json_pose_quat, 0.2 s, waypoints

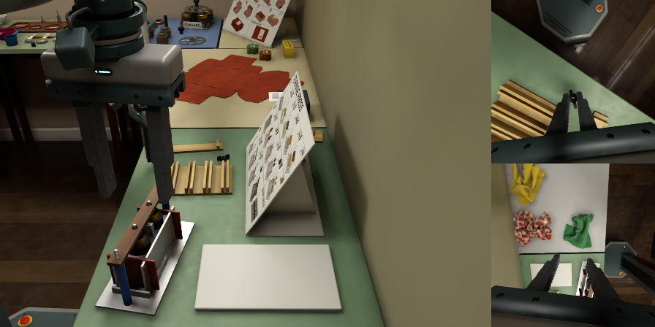R 626 -396 449, 0 0 -100, -99 13 0, 60. L 433 321 39, 0 0 -100, -70 72 0, 17. Base. Camera 780 -819 758, -5 84 -54, 100 5 -1
{"right": {"position": [0.626, -0.396, 0.449], "rotation": [0.001, -0.660, 0.752, 0.000], "gripper": 0.060}, "left": {"position": [0.433, 0.321, 0.039], "rotation": [0.000, 0.375, -0.927, 0.001], "gripper": 0.017}, "base": [0.000, 0.000, 0.000]}

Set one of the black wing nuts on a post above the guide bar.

{"right": {"rotation": [0.002, -0.660, 0.752, 0.000]}, "left": {"position": [0.440, 0.270, 0.068], "rotation": [0.001, 0.419, -0.908, 0.001], "gripper": 0.013}}
